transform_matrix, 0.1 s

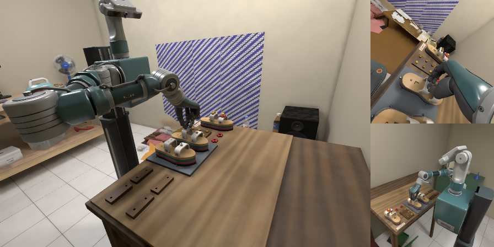R 392 -76 105, 2 1 -100, 15 99 1, 5, tips 16 39 122, 23 58 124, 6 60 124, -10 40 66, -22 39 59. Base. Camera 699 -644 390, -44 81 -39, 89 45 -9
matrix: -0.989 0.146 0.023 0.392 0.146 0.989 0.006 -0.076 -0.022 0.009 -1.000 0.105; gripper: 0.005; thumb: 0.016 0.039 0.122; index: 0.023 0.058 0.124; middle: 0.006 0.060 0.124; ring: -0.010 0.040 0.066; little: -0.022 0.039 0.059
base: 0.000 0.000 0.000

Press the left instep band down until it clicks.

matrix: -0.989 0.145 0.014 0.391 0.145 0.989 -0.001 -0.077 -0.014 0.001 -1.000 0.089; gripper: 0.021; thumb: 0.015 0.028 0.125; index: 0.024 0.066 0.127; middle: 0.006 0.065 0.126; little: -0.021 0.039 0.059
